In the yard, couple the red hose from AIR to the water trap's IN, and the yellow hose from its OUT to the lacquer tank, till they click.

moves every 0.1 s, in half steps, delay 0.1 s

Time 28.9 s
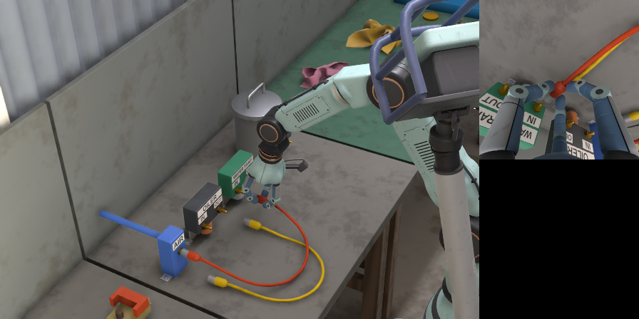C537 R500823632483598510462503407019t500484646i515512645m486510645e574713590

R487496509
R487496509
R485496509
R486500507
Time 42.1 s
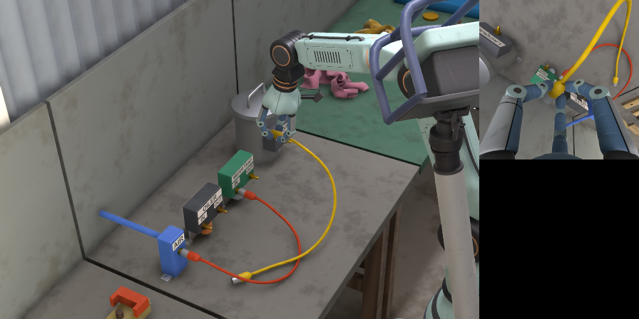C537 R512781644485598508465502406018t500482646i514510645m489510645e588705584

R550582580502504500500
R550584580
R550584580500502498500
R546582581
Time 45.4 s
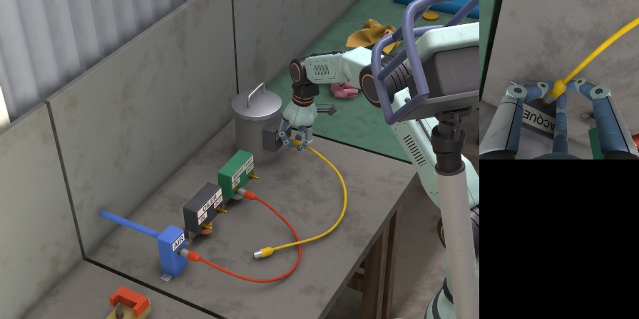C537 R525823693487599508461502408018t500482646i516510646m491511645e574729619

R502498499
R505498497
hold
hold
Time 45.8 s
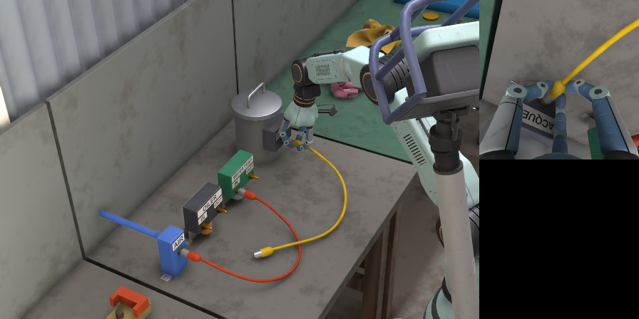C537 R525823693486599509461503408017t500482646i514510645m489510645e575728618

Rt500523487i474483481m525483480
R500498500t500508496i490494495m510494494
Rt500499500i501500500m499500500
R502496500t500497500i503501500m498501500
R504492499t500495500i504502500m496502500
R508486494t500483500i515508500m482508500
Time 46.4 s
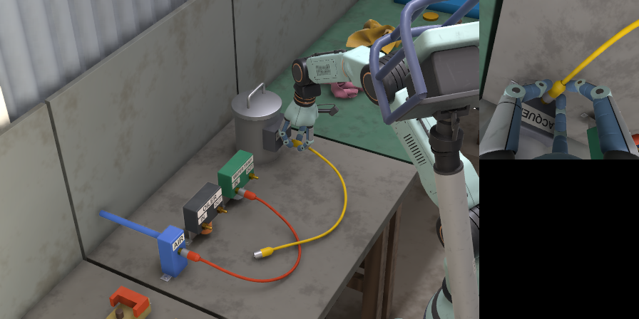C537 R525822692486599509461503408023t500479646i516512646m487512646e575727618

R515472483500498500500i517508500m479509500
R518460467499496498500t500488500i513506500m484506500
R507458432499490498500t500496500i506502500m493502500
R491468395499482498500
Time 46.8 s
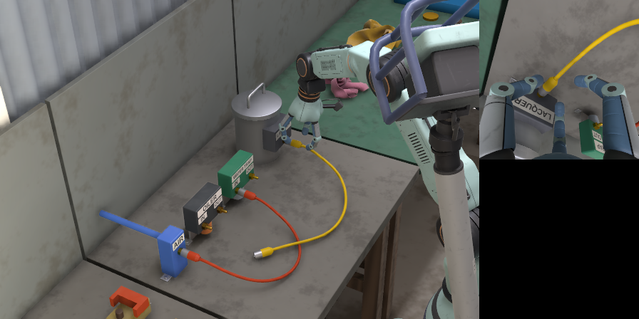C537 R528815687486599508464503407057t500463646i531519646m469519646e578723613

R476484379499476498500
R467496376499470498500
R463502375497468495500
R461502375497466495500
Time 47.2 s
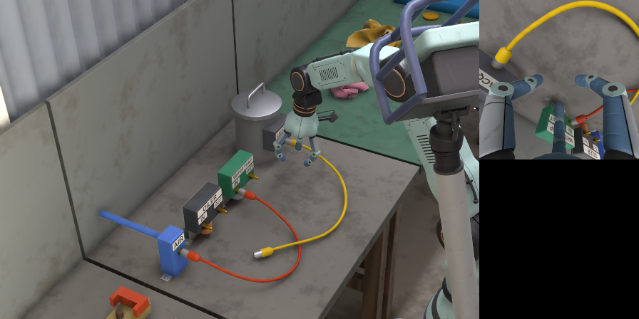C537 R523812661486599506482503402058t500463647i532519646m468519646e581713598

R461502375497464495500
R462502377497464495500
R462502377497466497500
R461504375497466497500
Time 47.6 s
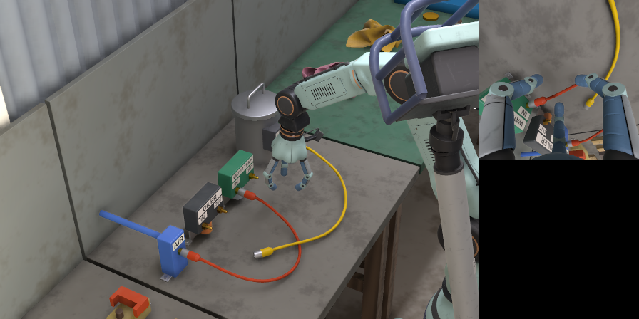C537 R515813633489599502509503400058t500463647i532519646m468519646e582708588

R460508377499466496500
R463518382499468496500
R468532397499472498500
R475544420499476498500
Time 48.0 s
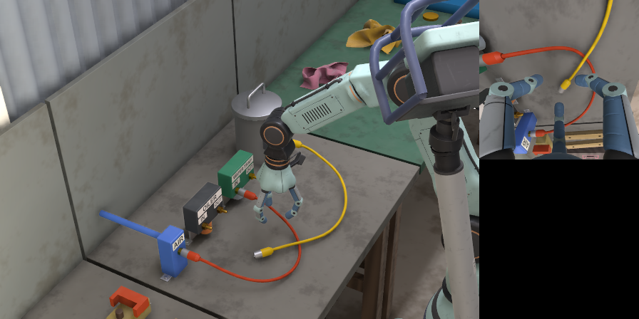C537 R507816606492600500533502406058t500463647i532519646m468519646e582707582

R482542448499480498500
R492530473498486500500
R498516491
hold
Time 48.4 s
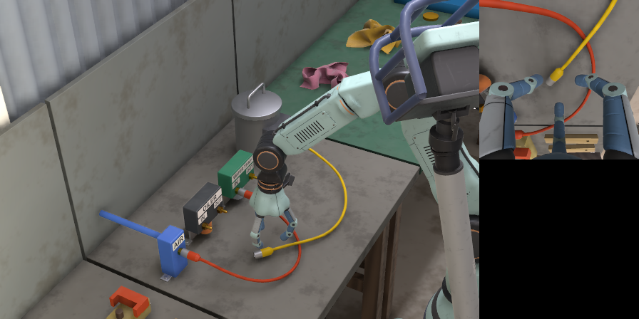C537 R504824596494600498545501411058t500463647i532519646m468519646e576710581

R498500500500500500500
hold
R500500500
R500504502t500505500i497498500m503498500
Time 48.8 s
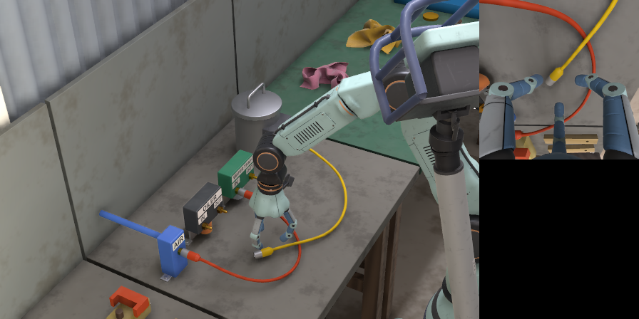C537 R504824596494600498545501411058t500463647i532519646m468519646e576710581

R500518502500498502500
R497534503499498504500t500505500m503498500
R497544503t500505500i497498501m503498501
R497546503498498501500t500505500i497498501m503498501
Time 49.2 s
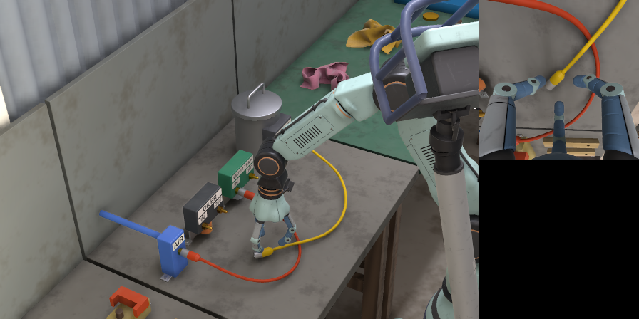C537 R503829597492600498546502411050t500468647i529517646m471517646e574711582

R500538502t500505500i496498500m504498500
R500526500t500505500i495497500m505497500
R500514500t500505500i495497500m505497500
R500506500t500505500i496497500m504497500
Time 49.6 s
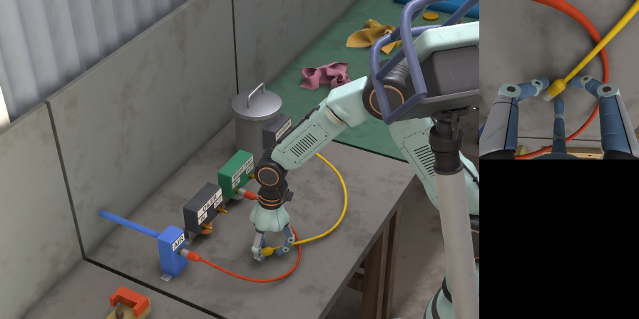C537 R503836597492600497547501412039t500474647i525514647m475514647e570714584

R500504500t500505500i495497500m505497500
Rt500505500i495497500m505497500
R500502500t500505500i495497500m505498500
Rt500505500i495497500m505497500
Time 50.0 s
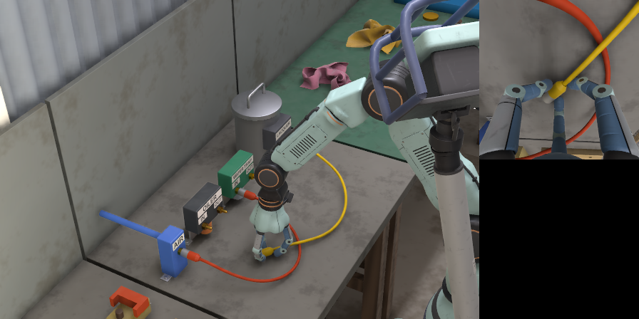C537 R503837597492600497547501412028t500480647i520511647m480511647e569714584

Rt500499500i497498500m501500500
Rt500513495i484490492m516491492
Rt500525487i470482480m530483480
Rt500533479i462478467m538478468
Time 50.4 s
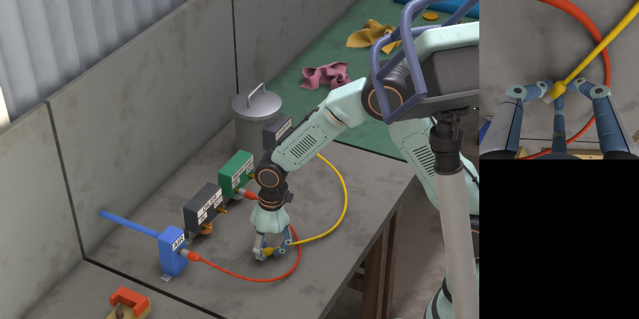C537 R503837597492600497547501412023t500481647i517510647m483510647e569714584

Ri464478469m536478470
Rt500526484i470481477m529481477
Rt500522487i475483482m525483482
Rt500522488
hold
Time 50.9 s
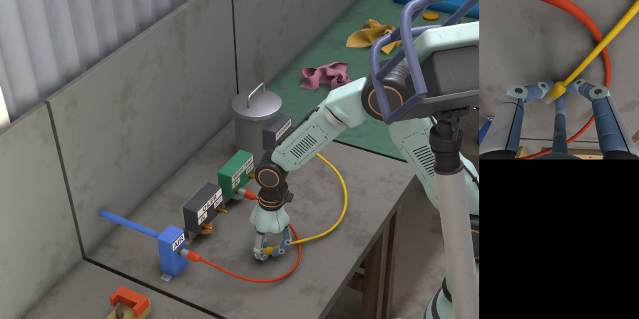C537 R503837597492600497547501412019t500482646i515510646m486511646e569714584

hold
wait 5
R500486500500504502500
R501470502500512502500
R511446515500522502500
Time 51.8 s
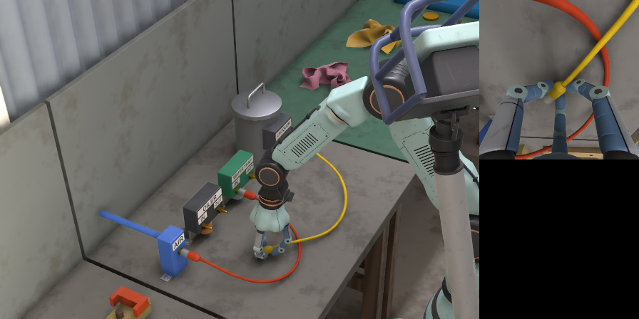C537 R503835597491600497545501410019t500482646i515510646m486511646e570714584

R523428531499534504500
R540428555501546506500t500526485i471482478m528481478
R552442583500554508500t500529483i468480475m531480475
R555464602500560508500t500531480i465479470m534478471
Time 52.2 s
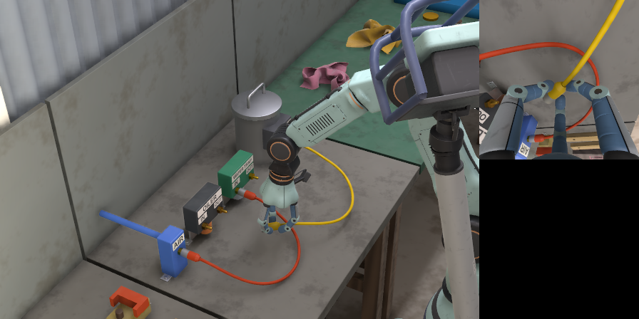C537 R510821607486599500517502401019t500482646i515510646m486511646e581708582

R549488609502560509500
R530508612504554507500i466479471
R507520613503548505500
R477526599503536503500
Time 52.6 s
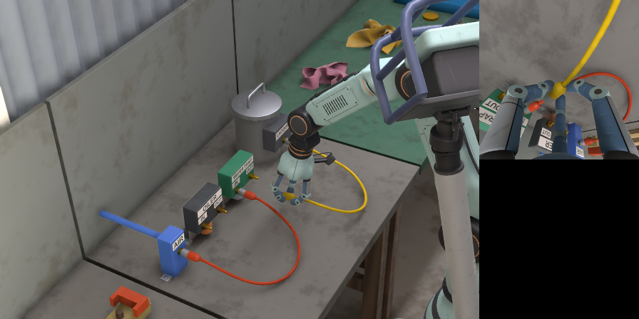C537 R518819631481598507474502403019t500483646i514510646m487511645e587706584

R456526578504522501500
R458518553
R473510533502502500500
R486504513
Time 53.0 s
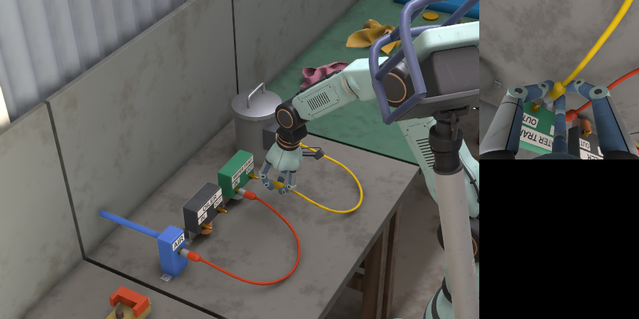C537 R510823646482598511461503408019t500483646i514510646m487511645e578712593

R495502503
hold
hold
R493498502
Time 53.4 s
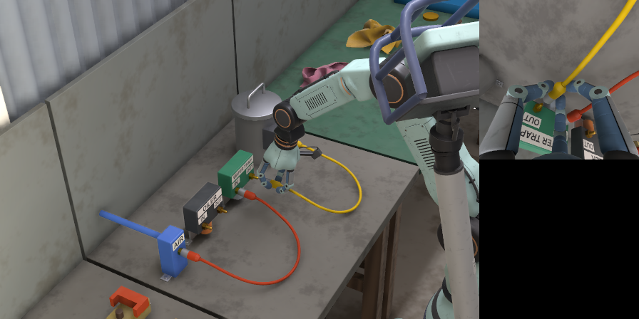C537 R509824647481598511461503408019t500483646i514510646m487511645e576713594

R488498507
R485498509501500502500
R485498509
R488498507
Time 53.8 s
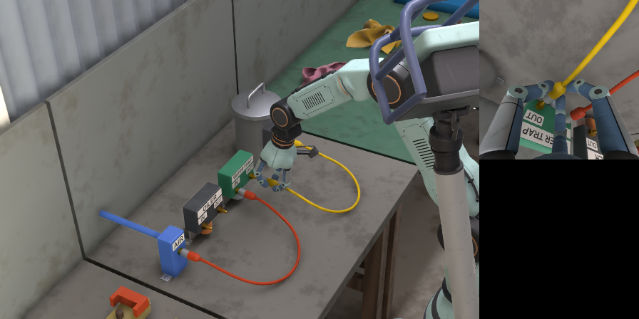C537 R507823649480597512461503408019t500483646i514510646m487511645e575714595

R487500509
R485500509
R485500509
R485498509
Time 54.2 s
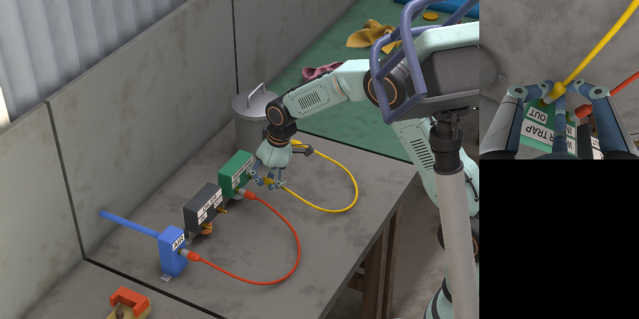C537 R504823650480597512461503408019t500483646i514510646m487511645e573716596

R485500509
R483500510
R481500512
R481500510
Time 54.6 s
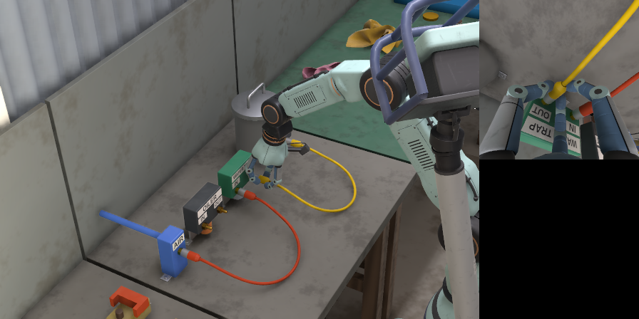C537 R501823652481597512461503408019t500483646i515510646m487511645e572717598

R481498512
R481500512
hold
hold
R490500506
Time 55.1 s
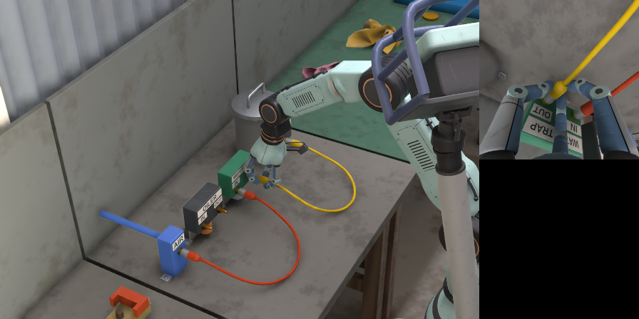C537 R501823652481598511460503408019t500483646i516511646m489511645e570718598

R500500500
R502500499
R505500497
R505500497500500500500
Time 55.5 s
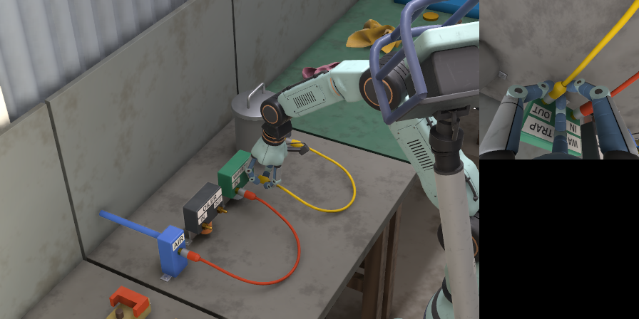C537 R501823652480597512460503408019t500483646i515510646m488511645e571717598

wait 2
R502500499t500526483i470480475m529480475
Rt500509494i487490490m512490490
R502498499t500488500i509503500m490503500
R502496499t500481501i518509501m482508501
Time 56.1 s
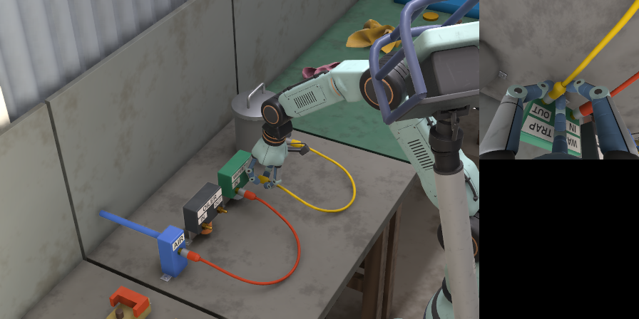C537 R502823652480597512460503408019t500482646i514510646m486511646e572717597

R504492499t500480501i520511502m479509502
R509488496t500487501i515508501m484507501
R515478491t500496500i506503500m494503500
R522468487t500501500i501500500
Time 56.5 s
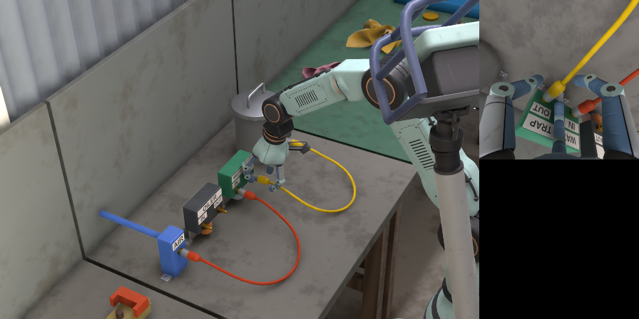C537 R503822651480597512460503408059t500462647i532519647m468518647e573716596

R533452481i499499500
R546440474
R553436468m501499500
R553442468i499500500
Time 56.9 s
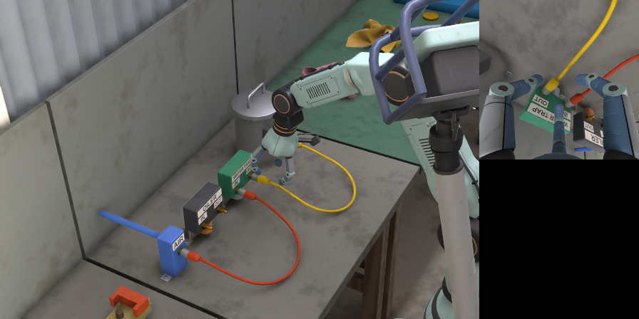C537 R510812647480597512460503408060t500463647i533519646m467519646e581710590

R548450471
R543458476
R531470481
R517482488
